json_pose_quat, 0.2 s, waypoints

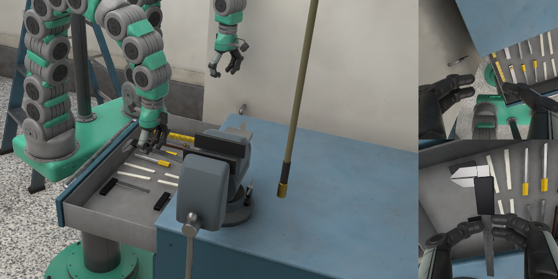R 503 -157 142, 0 1 -100, -22 98 1, 10, tips 0 -15 130, 12 12 131, -12 12 130. L 460 202 260, 1 0 -100, -3 -100 0, 42, tips 0 30 130, 12 -29 131, -12 -29 131. Camera 1395 -989 917, -54 66 -52, 75 66 6
{"right": {"position": [0.503, -0.157, 0.142], "rotation": [0.000, -0.111, 0.994, 0.006], "gripper": 0.010, "thumb": [0.000, -0.015, 0.130], "index": [0.012, 0.012, 0.131], "middle": [-0.012, 0.012, 0.130]}, "left": {"position": [0.460, 0.202, 0.260], "rotation": [0.001, 1.000, -0.016, 0.003], "gripper": 0.042, "thumb": [0.000, 0.030, 0.130], "index": [0.012, -0.029, 0.131], "middle": [-0.012, -0.029, 0.131]}}

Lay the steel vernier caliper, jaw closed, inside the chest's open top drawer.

{"right": {"position": [0.521, -0.269, 0.137], "rotation": [-0.001, -0.176, 0.984, -0.001], "gripper": 0.000, "thumb": [0.000, -0.004, 0.123], "index": [0.012, 0.003, 0.126], "middle": [-0.012, 0.005, 0.126]}, "left": {"rotation": [-0.002, 1.000, -0.014, 0.005]}}
